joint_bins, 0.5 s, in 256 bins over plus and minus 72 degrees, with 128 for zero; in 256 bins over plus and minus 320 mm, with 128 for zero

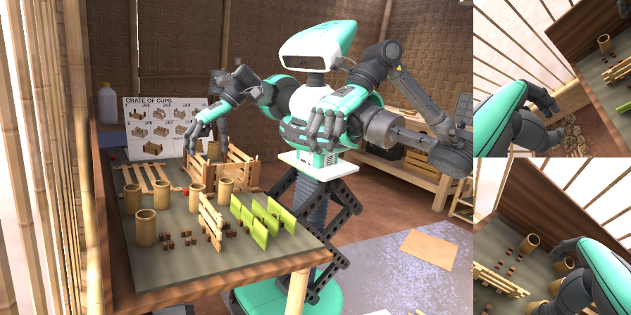R joints 107 0 -84 79 60 -93 81, 528 127 255, 2 -1 -100, 100 -8 2, 84, tips 15 -3 124, 24 93 126, 6 97 125, -10 40 67, -21 39 60. L joints -22 80 70 121 89 -95 21, 385 405 336, 0 0 -100, -100 1 0, 24, tips 15 -27 125, 23 -67 125, 6 -66 125, -10 -40 66, -21 -39 59. Torso joints 242. Base. Camera 870 859 512, -48 -81 -32, -87 49 8

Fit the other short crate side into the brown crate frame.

116 112 114 110 119 143 135 110 128 135 128 128 121 128 128 120 128 128 128 128 128 128 128 128 128 128 128 128 128 128 64 128 128 128 128 128 128 128 128 128 128 128 128 128 128 128 128 128 128 128
